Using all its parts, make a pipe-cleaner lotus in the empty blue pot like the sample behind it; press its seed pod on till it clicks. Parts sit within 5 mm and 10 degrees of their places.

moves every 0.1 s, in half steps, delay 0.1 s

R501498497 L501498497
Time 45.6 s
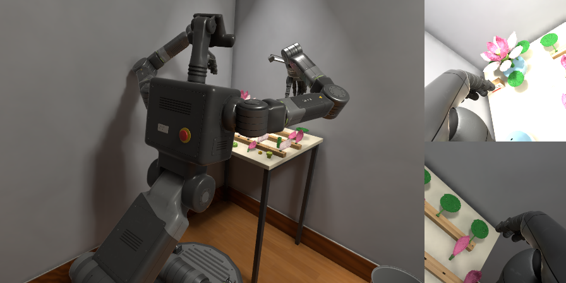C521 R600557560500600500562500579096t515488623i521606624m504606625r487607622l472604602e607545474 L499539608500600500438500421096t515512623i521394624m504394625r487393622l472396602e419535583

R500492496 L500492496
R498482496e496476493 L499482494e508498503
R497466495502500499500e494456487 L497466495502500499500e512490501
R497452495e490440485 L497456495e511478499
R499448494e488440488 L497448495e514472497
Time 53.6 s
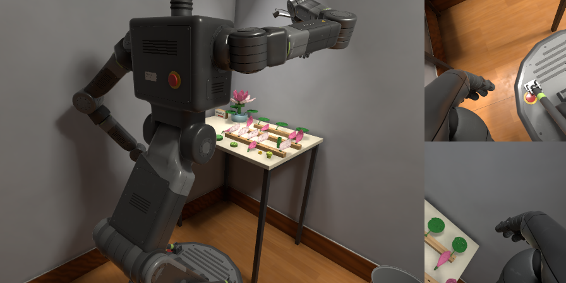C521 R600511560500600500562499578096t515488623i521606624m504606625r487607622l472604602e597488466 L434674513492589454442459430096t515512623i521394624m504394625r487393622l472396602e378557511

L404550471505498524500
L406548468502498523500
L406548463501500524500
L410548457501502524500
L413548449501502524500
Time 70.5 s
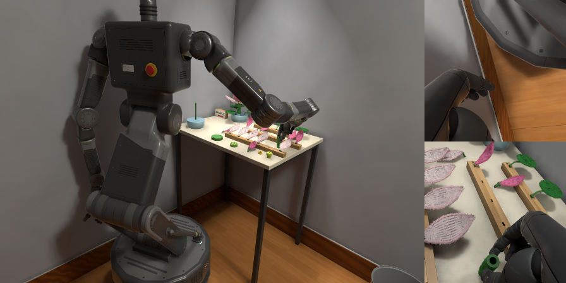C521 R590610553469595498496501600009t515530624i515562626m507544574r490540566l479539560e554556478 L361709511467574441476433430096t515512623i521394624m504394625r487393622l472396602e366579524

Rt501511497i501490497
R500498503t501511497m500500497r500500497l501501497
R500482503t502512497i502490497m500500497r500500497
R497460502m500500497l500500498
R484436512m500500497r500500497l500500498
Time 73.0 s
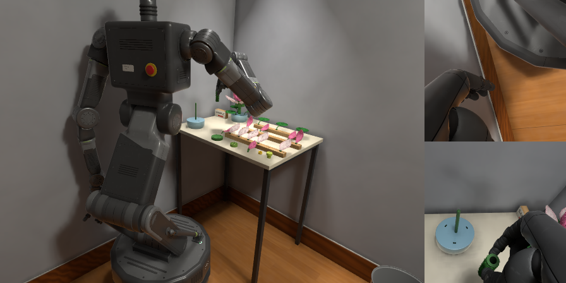C521 R509564607470595493481501598007t515531624i516562625m507545562r490542556l478541551e553559523 L361709511467574441476433430096t515512623i521394624m504394625r487393622l472396602e366579523

R406490568500496500500
R410496567501496502500
R411504569
R427516562503498500500
R445526551502498499500
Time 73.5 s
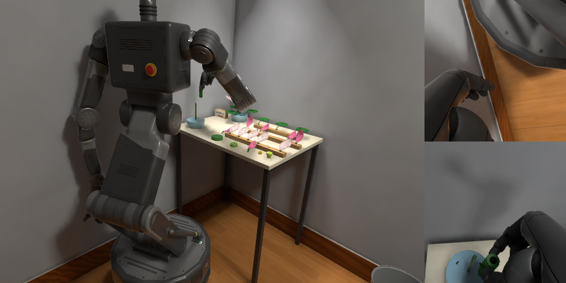C521 R486563624470595492477501597007t515531624i516562625m507545562r490542556l478541551e540559545 L361709511467574441476433430096t515512623i521394624m504394625r487393622l472396602e366579524

R470536533
R489538516
R501528504
R504512502
Rt502511497
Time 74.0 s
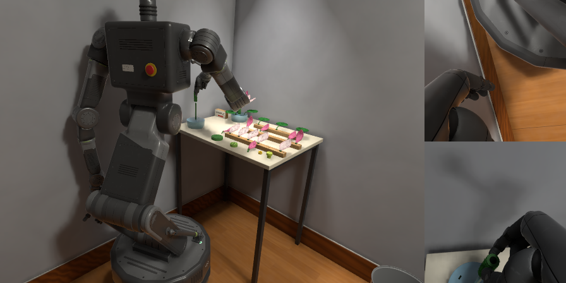C521 R480571630471595492476501597007t515531624i516562625m507545562r490542556l478541551e533561549 L361709511467574441476433430096t515512623i521394624m504394625r487393622l472396602e366579523

hold
hold
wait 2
R503500500
R504502499
hold
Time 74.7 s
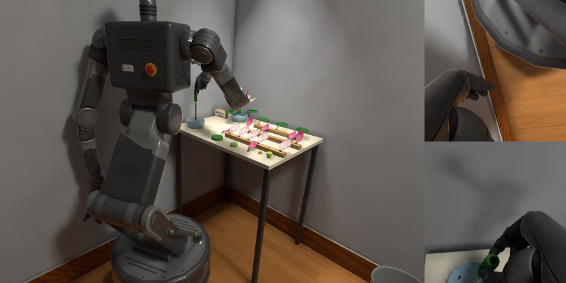C521 R480571630471595492476501597007t516531624i516562625m507545562r490542556l478541551e533561549 L361709511467574441476433430096t515512623i521394624m504394625r487393622l472396602e366579523

hold
hold
R501500502503500500500
R500502500507498502500
R502508499506498501500
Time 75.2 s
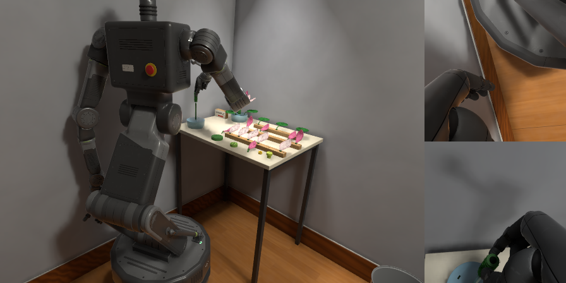C521 R481571630470595493476499597007t516531624i516562625m507545562r490542556l478541551e533561548 L361709511467574441476433430096t515512623i521394624m504394625r487393622l472396602e366579523

R502512499
R501516502
R501522502
R501534502501500502500
R501548502
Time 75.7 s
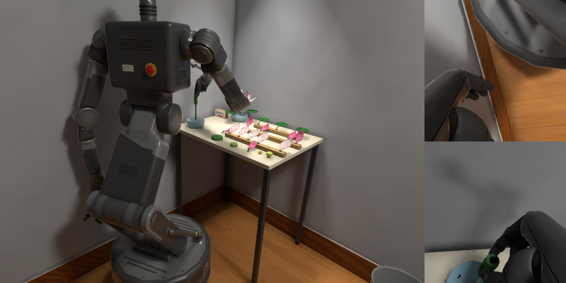C521 R481575629470595495476498597007t516531624i516562625m507545562r490542556l478541551e533563546 L361709511467574441476433430096t515512623i521394624m504394625r487393622l472396602e366579523

R501564502
R501572502
R501574502
R501566502
R501552502
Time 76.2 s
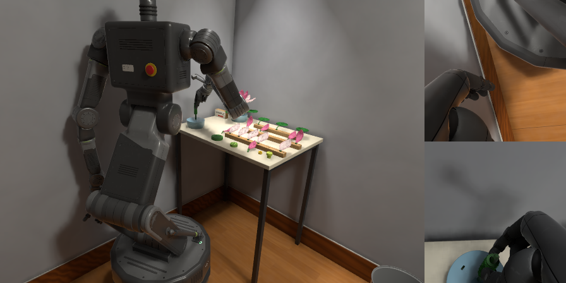C521 R481592629470595495476497597007t516531624i516561625m507545562r490542556l478541551e531568540 L361709511467574441476433430096t515512623i521394624m504394625r487393622l472396602e366579523

R501536502
R501520502
hold
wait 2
Rt501506499i500495499
Rt500501500i500499500
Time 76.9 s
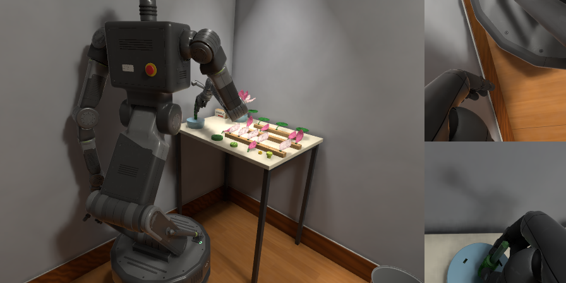C521 R481598630470595495476497597007t516531624i516561625m507545562r490542556l478541551e530570538 L361709511467574441476433430096t515512623i521394624m504394625r487393622l472396602e366579523

Rt500499500i500501500
Rt500498500i500501500
Rt500498500i500502500
Rt500497500i500503500
hold
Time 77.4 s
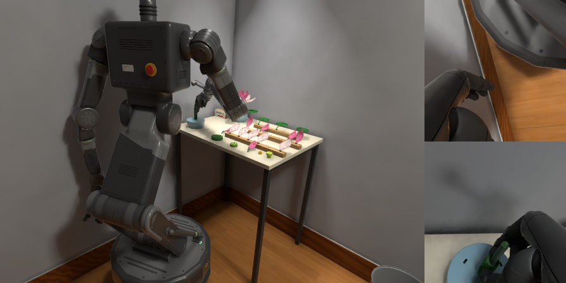C521 R480598630470595495476497597011t516528624i516564626m507545562r490542556l478541551e530570538 L361709511467574441476433430096t515512623i521394624m504394625r487393622l472396602e366579524

Rt500499500i500502500m500499505r500498503l500498502
Rm500499506r500498506l500498505
Rr500499505l500499504
R501494502i499501500r500500503l500500503
R501480502m499500502r500500502
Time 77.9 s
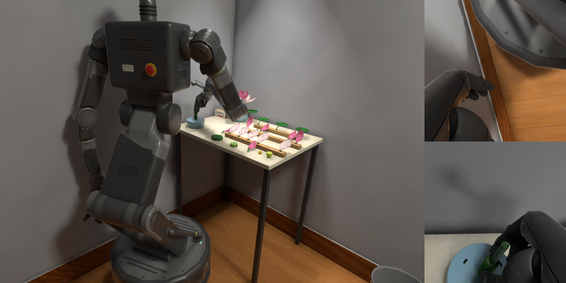C521 R480598630470595495476497597013t516527624i516567626m507544568r490541561l478540555e530570538 L361709511467574441476433430096t515512623i521394624m504394625r487393622l472396602e366579523

R501470502r500500502l500500502
R501468502m500500502r500500502
R502478499m500500502r500500502
R503488500m500500502r500500502l501500502
Rm500500502r500500502
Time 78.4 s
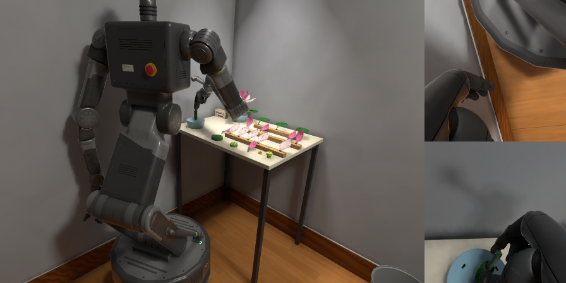C521 R480592629470595496476497597014t516527624i515568626m506544571r490541564l478540557e531568539 L361709511467574441476433430096t515512623i521394624m504394625r487393622l472396602e366579523

Rm500500502r500500502
Rm500500502l500499501
R504500502t499498500i500502500m500500502
R522500499499504498500t499492500i500507500
R545500497500508497500t499487500i500512500
R571502495499512496500t500483500i500516500
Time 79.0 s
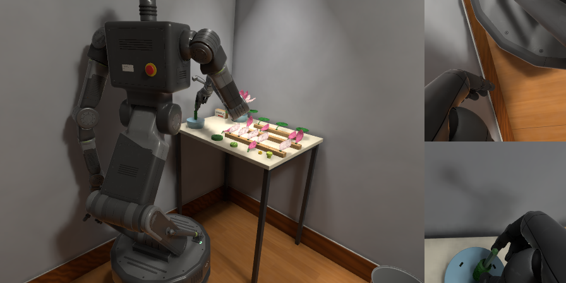C521 R483592629470595496477497597020t515523624i515572626m506544574r490540566l478539560e532568539 L361709511467574441476433430096t515512623i521394624m504394625r487393622l472396602e366579523

R590502493499516496500t500481500i500518500
R606502491498520494500t500483500i500516500
R613500491498522494500t500489500i500510499
R613498491500524493500
R613498491498526491500
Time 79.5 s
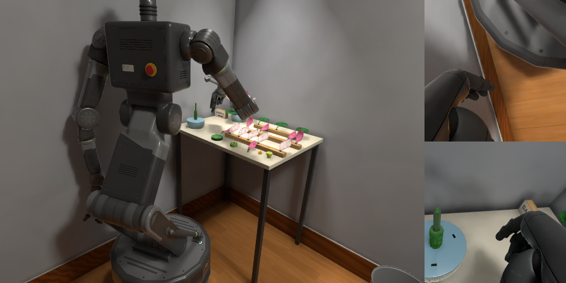C521 R507592627474597500493499600055t515499625i515594626m506544574r490540566l478539560e541566531 L361709511467574441476433430096t515512623i521394624m504394625r487393622l472396602e366579523

R613500491496528491500
R616500491496530491500
R613500491496532491500
R611498492496532491500
R611498492494530492500
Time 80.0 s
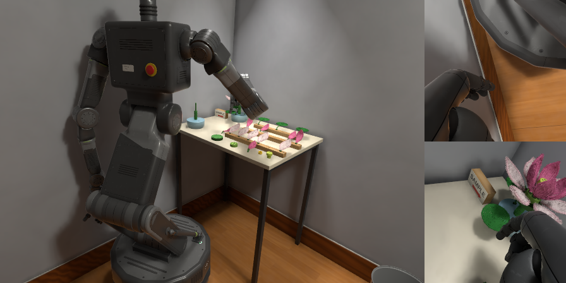C521 R536592624482598503519501598056t515499625i515595625m506544574r490540566l478539560e549562524 L361709511467574441476433430096t515512623i521394624m504394625r487393622l472396602e366579523

R611498492496530491500
R611500492494532492500
R613502491494532492500
R611500492494530492500
R614500492494530492500
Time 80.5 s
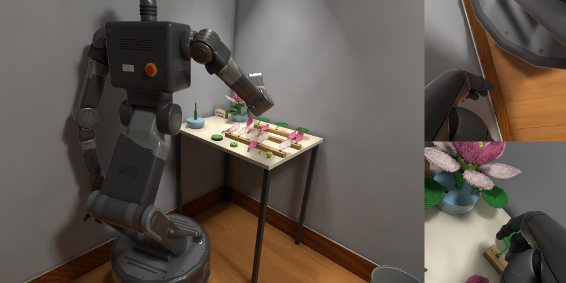C521 R565592621489599502544504590056t515499625i515595625m506544574r490540566l478539560e554558522 L361709511467574441476433430096t515512623i521394624m504394625r487393622l472396602e366579523

R610502493494528495500
R611504492494526495500
R614504492492526493500
R611506492495524494500
R597510493496518495500
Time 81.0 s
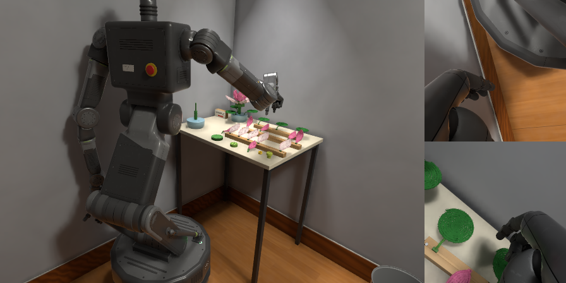C521 R594593618494600498565506576056t515499625i515595625m506544574r490540566l478539560e557553526 L361709511467574441476433430096t515512623i521394624m504394625r487393622l472396602e366579523

R581514495495514496500
R556520498495510496500
R530526500498506497500
R510520500
hold
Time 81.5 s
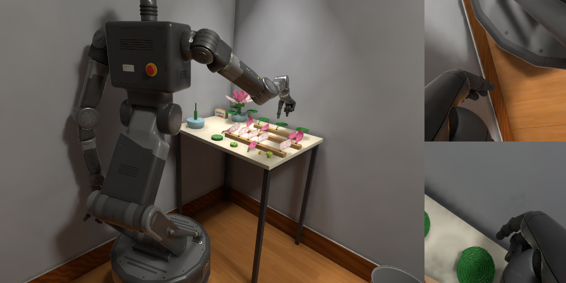C521 R609598617495600496572507569056t515499625i515595625m506544574r490540566l478539560e558548532 L361709511467574441476433430096t515512623i521394624m504394625r487393622l472396602e366579523

hold
hold
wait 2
R496498505
hold
hold
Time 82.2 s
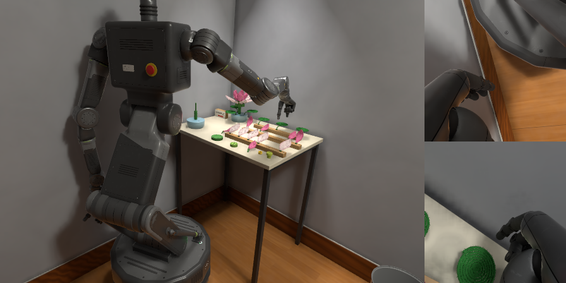C521 R609598617495600496572506569056t515499625i515595625m506544574r490540566l478539560e558548532 L361709511467574441476433430096t515512623i521394624m504394625r487393622l472396602e366579523

hold
R500512500
R502526499500502500500
R500540497
R499542498
R497540500
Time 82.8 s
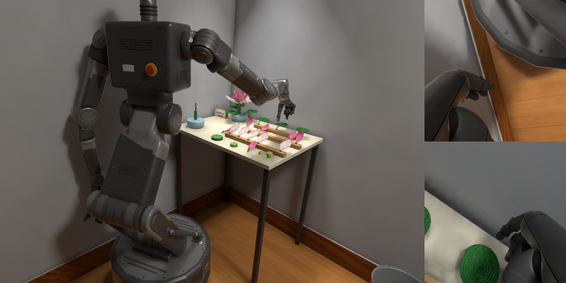C521 R609603616495600496572506569056t515499625i515595625m506544574r490540566l478539560e557549533 L361709511467574441476433430096t515512623i521394624m504394625r487393622l472396602e366579523

R497530500
R500516500
hold
R500498503
hold
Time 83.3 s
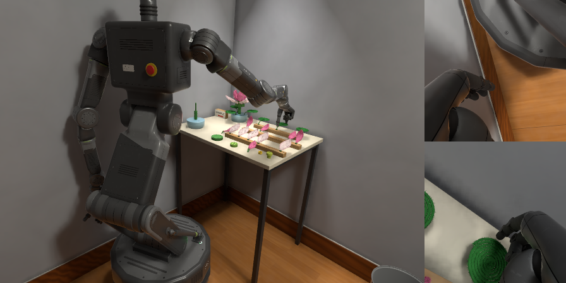C521 R609609616495600496572506569056t515499625i515595625m506544574r490540566l478539560e555551534 L361709511467574441476433430096t515512623i521394624m504394625r487393622l472396602e366579523

hold
Rt500504500i500494500
hold
Rt500504500i500494500
Rt500504500i500494500
Rt500499500i500494500
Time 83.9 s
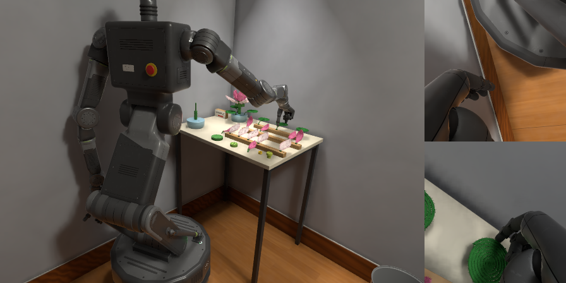C521 R609609616495600496572506569050t515502625i515589625m506544574r490540566l478539560e555551533 L361709511467574441476433430096t515512623i521394624m504394625r487393622l472396602e366579523

Rt500503500i500496500
Rt500508501i500492501m500500498r500500498l501501498
Rt501514500i501489500m500500497r500500497
R498496501i501488500l501501497
R498492501m500500497r500500497
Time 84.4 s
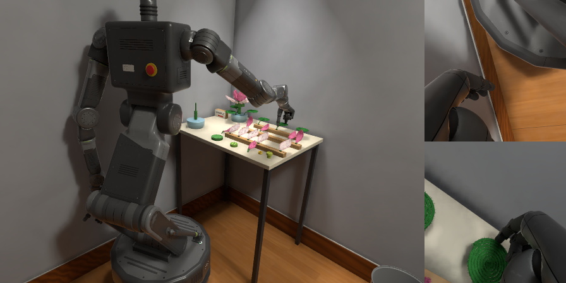C521 R609609616495600496572506569047t515503625i515587625m506544572r490540564l479540558e555551534 L361709511467574441476433430096t515512623i521394624m504394625r487393622l472396602e366579523

R500484503t500511500i501488500m500500497r500500497l500500498
R500472503m500500497l500500498
R491458502m500500497r500500497l500500498
R478446501
R456446501500502500500m500500497r500500497l500501498
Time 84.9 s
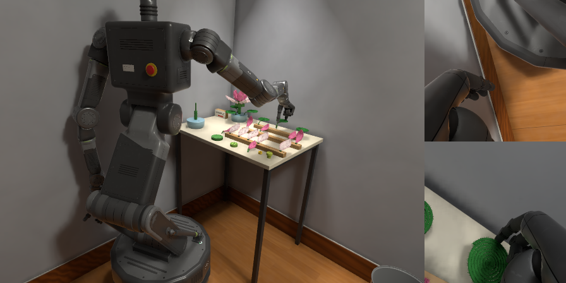C521 R608603616496600496572506569047t515503624i515587625m507544567r490540560l479540555e557550532 L361709511467574441476433430096t515512623i521394624m504394625r487393622l472396602e366579523

R431448501
R408460501499502498500m500500497r500501498l500501498e499518468
R397472502e494520475
R392484503500502500500e487524482
R392488503m500501499r499501499l500501499
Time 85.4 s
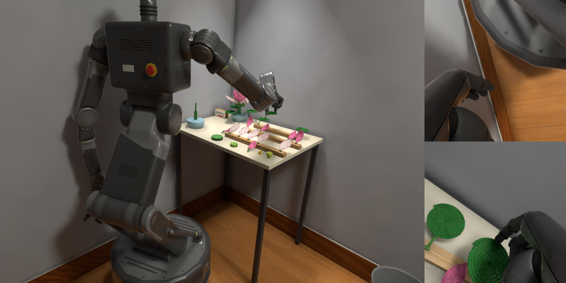C521 R589592616497600497574504568047t515503624i515587625m507544564r491541557l478541552e557554525 L361709511467574441476433430096t515512623i521394624m504394625r487393622l472396602e366579523

R391496501500502500500
R390500503500502500500
R391502504500504500500r500501499
R390506503500504500500
R392508503
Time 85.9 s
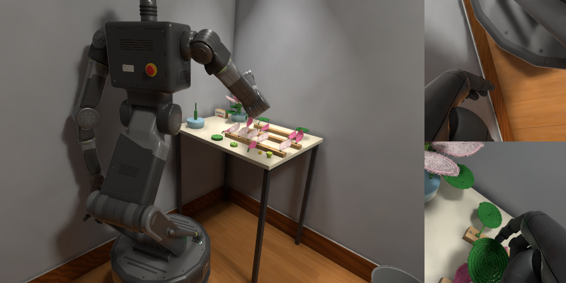C521 R561591616497600498575503566048t515503624i515587625m507545563r490542556l478542551e551561524 L361709511467574441476433430096t515512623i521394624m504394625r487393622l472396602e366579523

R394512502500502500500
R394514502e460524517
R394520502500502500500
R401522501
R411522501500502500500
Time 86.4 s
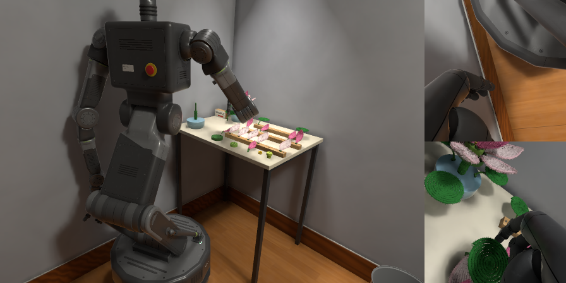C521 R534595616498600499577502564048t515503624i515587625m507545563r490542556l478542551e540568528 L361709511467574441476433430096t515512623i521394624m504394625r487393622l472396602e366579523

R426520501
R446518501
R464514502
hold
R498502501
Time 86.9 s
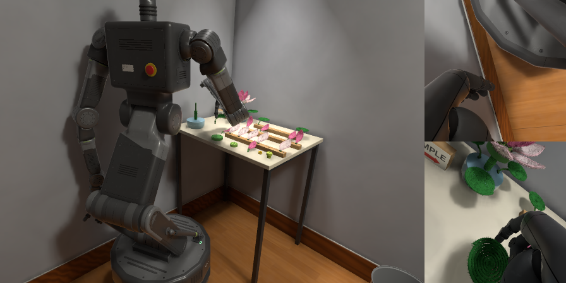C521 R519599616498600499577502564048t515503624i515587625m507545563r490542556l478542551e531573531 L361709511467574441476433430096t515512623i521394624m504394625r487393622l472396602e366579523

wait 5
R503500500
hold
hold
hold
B501498504
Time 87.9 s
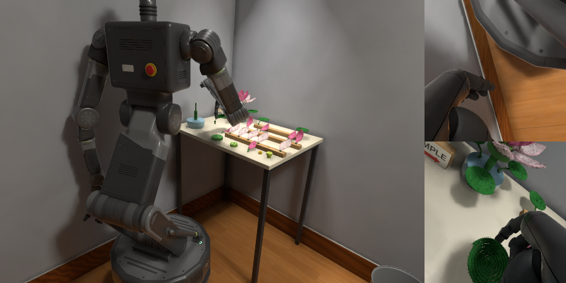C521 R520600616498600499577502564048t515503624i515587625m507545563r490542556l478542551e531573530 L361709511467574441476433430096t515512623i521394624m504394625r487393622l472396602e366579523

B502492515
B504482530
B507473547
R510502500 B510465560
B512461568
